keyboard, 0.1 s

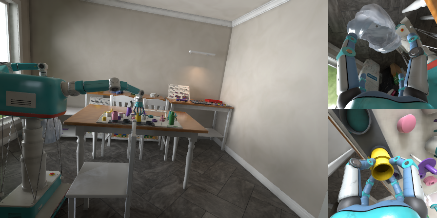R -205 402 1696, 4 100 8, 90 -7 44, 42, tips 0 -28 122, 28 0 122, 0 28 122, -27 0 123. L -1145 262 1697, 0 100 0, 100 0 10, 126, tips 0 73 123, 73 0 123, 0 -73 123, -73 0 123. Base. Camera 509, 2 19 98, 99 -12 0

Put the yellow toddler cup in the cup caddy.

R> thumb 0 -16 6 index 22 1 9 middle 0 22 9 ring -23 1 9
